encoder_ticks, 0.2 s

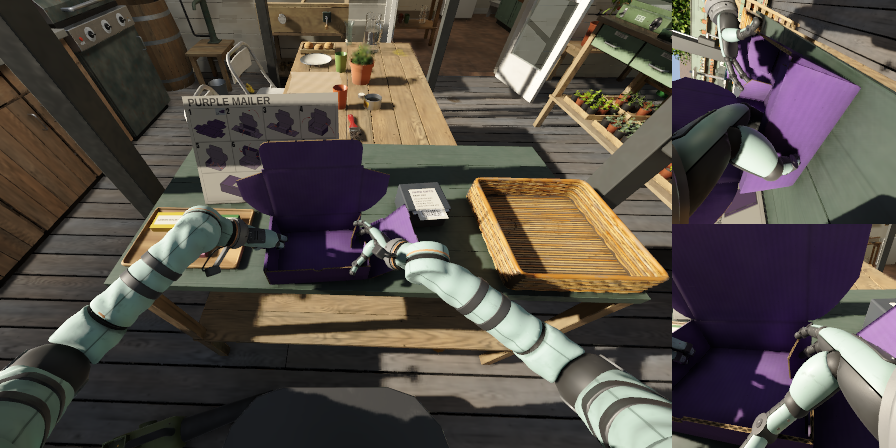R joints 26 34 -39 112 38 -55 97, 471 -37 64, 6 75 -66, 99 -12 -4, 81, tips 14 -32 89, 18 109 90, -10 101 104. L joints 28 40 -26 102 82 -69 -40, 496 163 34, 41 0 -91, -10 99 -4, 10, tips 12 -29 103, 17 -52 104, 4 -52 104. Torso joints 257. Base. Head 0 45. Camera 127 1 579, 63 0 -78, 0 -100 0
2345,2436,1605,3323,2485,1423,3153,81,14,-32,89,18,109,90,-10,101,104,2364,2505,1753,3211,2981,1264,1594,10,12,-29,103,17,-52,104,4,-52,104,257,0,0,2048,2047,2556

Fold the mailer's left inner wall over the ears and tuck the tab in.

2347,2432,1601,3310,2491,1425,3154,81,9,-31,90,8,104,93,-10,98,105,2358,2507,1761,3207,2997,1274,1577,0,14,-45,97,17,-42,101,4,-47,102,257,0,0,2048,2049,2556
